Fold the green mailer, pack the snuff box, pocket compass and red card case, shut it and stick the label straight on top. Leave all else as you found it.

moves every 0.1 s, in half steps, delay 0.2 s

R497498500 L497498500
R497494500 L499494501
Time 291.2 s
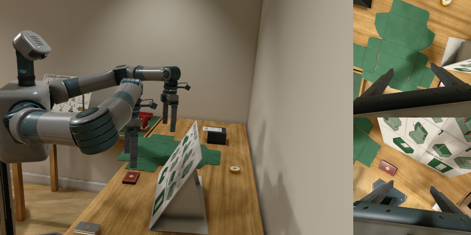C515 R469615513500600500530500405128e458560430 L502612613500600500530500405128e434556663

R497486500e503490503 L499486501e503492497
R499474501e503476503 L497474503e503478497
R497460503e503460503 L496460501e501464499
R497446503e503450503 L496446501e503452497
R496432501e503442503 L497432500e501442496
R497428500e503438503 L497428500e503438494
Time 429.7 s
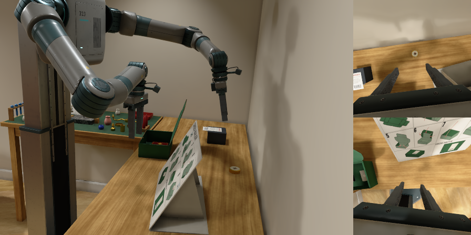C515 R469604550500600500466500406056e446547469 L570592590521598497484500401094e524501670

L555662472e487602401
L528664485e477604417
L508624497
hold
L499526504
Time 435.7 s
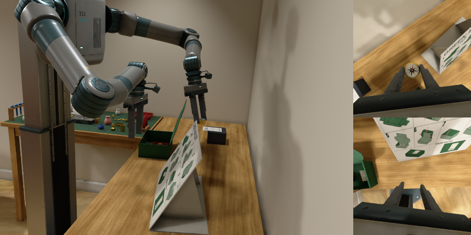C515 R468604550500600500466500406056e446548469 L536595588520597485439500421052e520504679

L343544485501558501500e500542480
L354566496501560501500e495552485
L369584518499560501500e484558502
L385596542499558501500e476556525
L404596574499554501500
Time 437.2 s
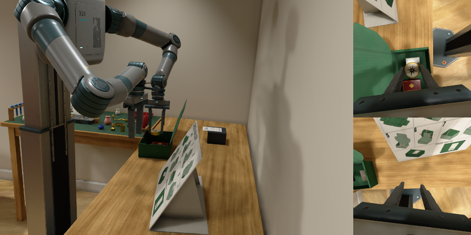C515 R468604550500600500466500406056e446547469 L485627632499597475400500504052e495512714

L516610507
L510588501
L506564500
L500540500
L499520501500500500511
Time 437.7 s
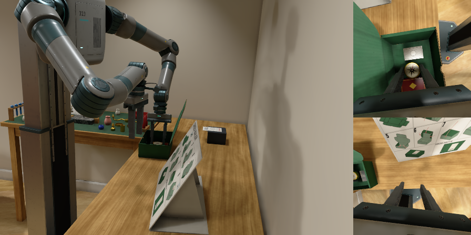C515 R469604549500600500466500406056e446547468 L487648637498597476400500507052e493521713

hold
L499500499
L499476499
L496442499
L492412500
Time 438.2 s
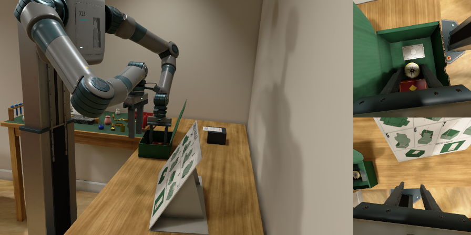C515 R468604550500600500466500406056e446547469 L488651637498597476400500507063e493524711

L483396500
L477392500
L475392500
L479416499e484456529
L484448499500500500500e493470516
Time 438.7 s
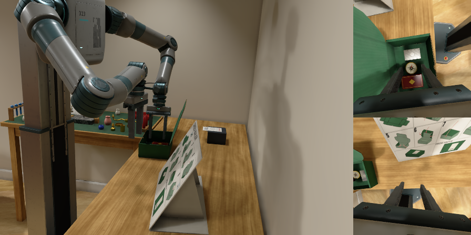C515 R468604550500600500466500406056e446547469 L485632637499597476400500507063e490513719

hold
hold
hold
hold
hold
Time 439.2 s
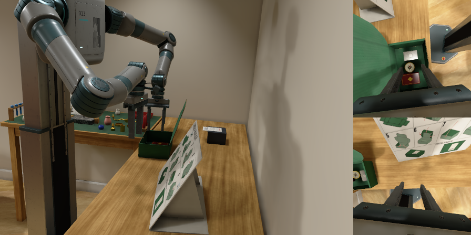C515 R468604550500600500466500406056e446547468 L484626637499597476400500507063e489509721

hold
L497498497
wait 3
B499500502
B495499512
B489497528
B482494545
L493496502 B476493557
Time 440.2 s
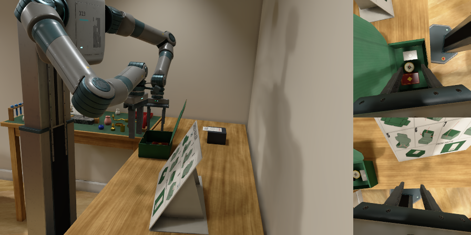C515 R469604551500600500468500405056e447547469 L483626638499597476400500505063e486509722

B473492564
B473492566
B475492563
B478493554
B484495541
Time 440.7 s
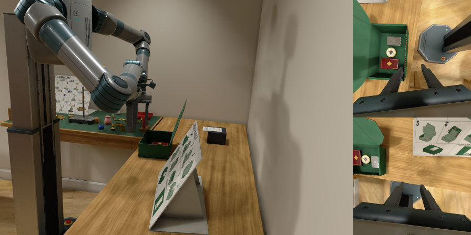C515 R460604571500600500491500400056e460547489 L453626660505597476402500482063e434509743

B491497524
hold
hold
hold
hold
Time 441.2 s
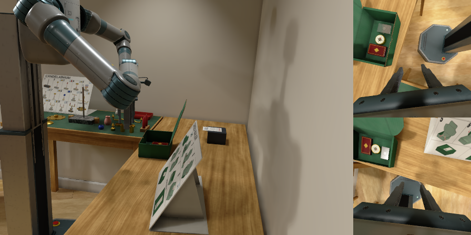C515 R456604579500600500501500400056e463547495 L440626667507597477404500472063e417509747

hold
hold
hold
hold
hold
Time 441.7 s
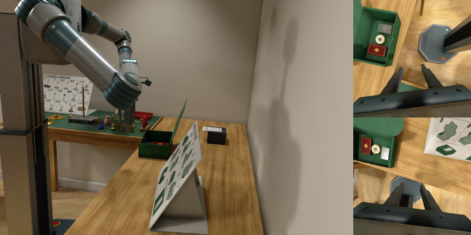C515 R456604579500600500501500400056e463547495 L440626667507597477404500472063e417509747

R533492509504476504504 L541464489504506504497
R564486520507452507500 L585430481507510507500
R594482526510434510500 L624404472509516511500
R605480529513428512500 L639396470512518514500
R611478529514426511500 L644392469512520514500e621434444
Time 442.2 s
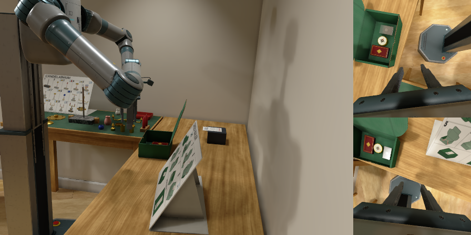C515 R462603581497600502515502401060e467542496 L448620665504598479403499475060e424505745

R611474529514424511500 L641390469512520514500e619430437
R612474528516424510500 L638384469512518514500e613430431
R612474528514424511500 L635382469512518514500e607432426
R612476528514424511500 L634380471510518513500e600432422
R609478528514422511500 L635380469510516513500
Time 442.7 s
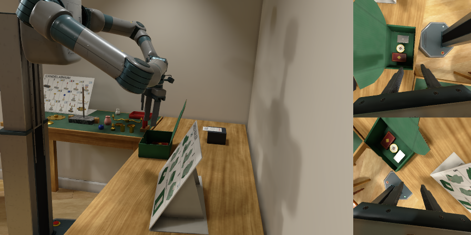C515 R482600586487599506557512419060e473533499 L474602660494599486401492487060e442495736

R607486528514422508500 L638386469510516513500
R601492531514424508500 L642398468510518513500
R591504538514424508500 L646440469512520514500
R579512539513428510500 L641484472512522514500e603510358
R552514530509446505500 L603508480510516510500
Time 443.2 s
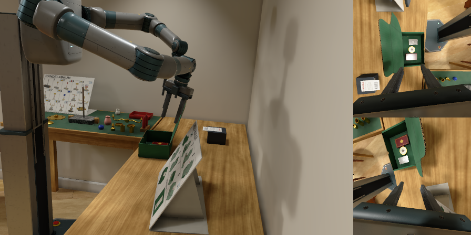C515 R504596592476597506589525461060e480525514 L502579655483598494401483497060e461483720

R527508518
hold
hold
hold
L499498499
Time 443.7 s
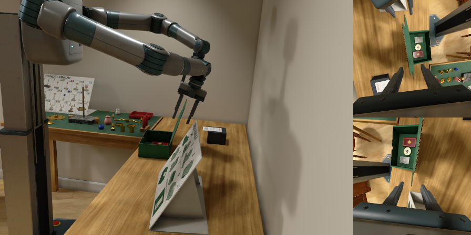C515 R515598598470595502595530493060e483522530 L522578652476597501403476506060e474484702

hold
hold
R499500499 L501500499
R499500499
hold
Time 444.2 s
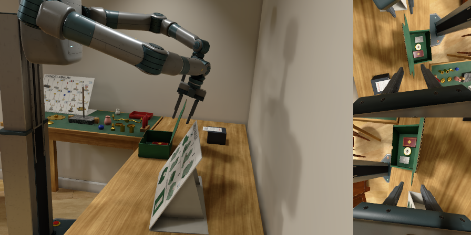C515 R515599598470595502595530494060e483522530 L522578652477597501403477506060e474484702

L499498499
hold
hold
hold
hold
R490520499501500501480
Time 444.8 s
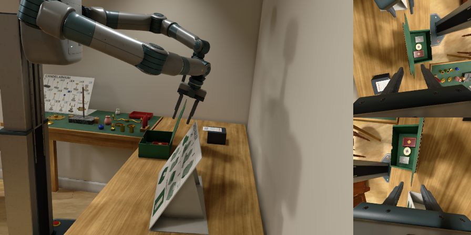C515 R515599598470595502595530494060e483522531 L522578652477597501403477506060e474484701

R484542499
R477560500
R477562500501498501500
R482546499
R489526497
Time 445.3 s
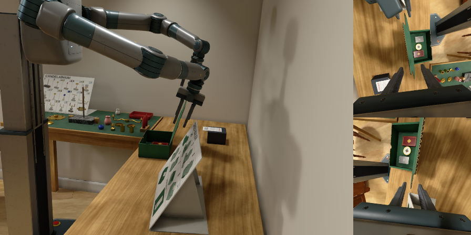C515 R513605599469595502595531494040e481525531 L522578652477597501403477506060e474484701

R494510497500500500500
R497502497500500500460
hold
hold
hold
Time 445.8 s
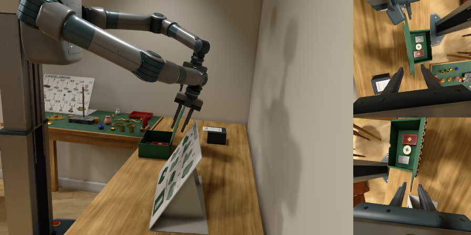C515 R512610599469595502595531495010e480529532 L522578652477597501403477506060e474484701

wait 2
R496498499499502499500
R493496499497508494500
R487494499496516493500
R482494499494520492500e502496480
R480494500494522492500 L496500499500500500486
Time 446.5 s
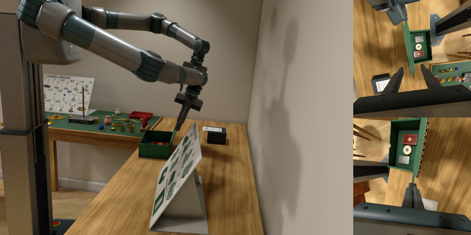C515 R512610599470595502595531493002e480529531 L522578652477597501403477506060e474484701

R484496499496518493500 L491518497500500497500
L486538500498500493500
L480554500500500489500
L479560502500500489500
L479562499498500487500e492526511
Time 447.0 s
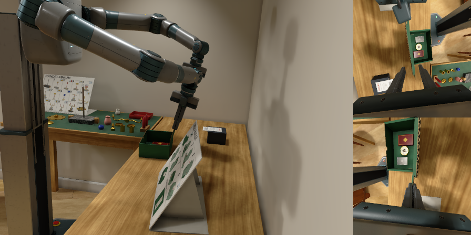C515 R509609599474597502595526481002e480528527 L521582652479598501403479506046e473486703

Re500502508 L479558499498500487500
L483542498
hold
L496506499
R499498499500500500500 L499500499501500499460
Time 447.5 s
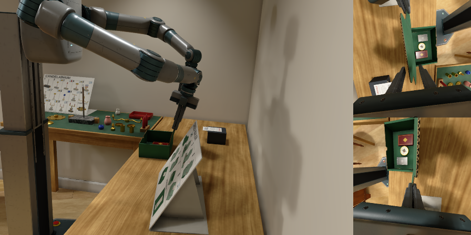C515 R509609599474597502595526480002e480528527 L517593652486599501401486506046e471491706

L497500497500500500460e507498490
L497498497500500500461
hold
hold
hold
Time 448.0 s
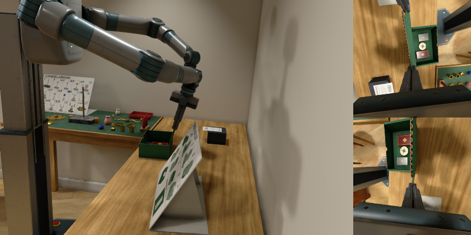C515 R509609599474597502595526481002e480528528 L517594652486599501401486506003e471490706

L497498497500500497500
L496498499500500483500
L492498500499500469500
L489498500499500458500
L486498500498500453500
L487500499498500451500
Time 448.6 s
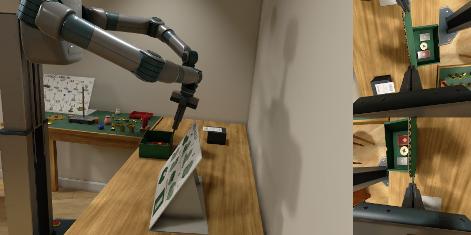C515 R509609599474596502595526481002e480528528 L517594652496600500400496506003e468489711

L487502499498500451500
L487502499498500451500
L487502499498500451500
L489504497496502452500
L489504497496502452500e462554530
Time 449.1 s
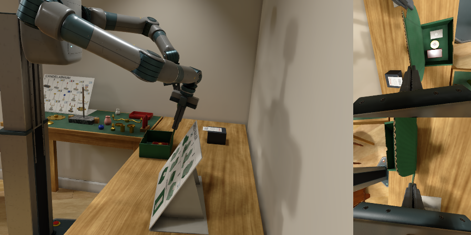C515 R509609599474597502595526481002e480528528 L515594653530595499405530506003e459492722

L490506496496502452500e461562529
L489506497496500452500e461570523
L490506499496500452500e461572521
L490506499496500455500
L491504497497500466500
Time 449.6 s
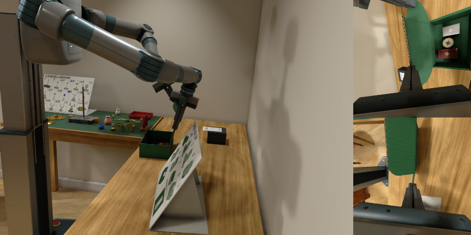C515 R509609599474597501595526481002e480528528 L513595653561579497421561505002e451504728

L494502497500500483500
L499500499502500507500
L503498497502500527500
L503496497502500538500
L504496499502500541500
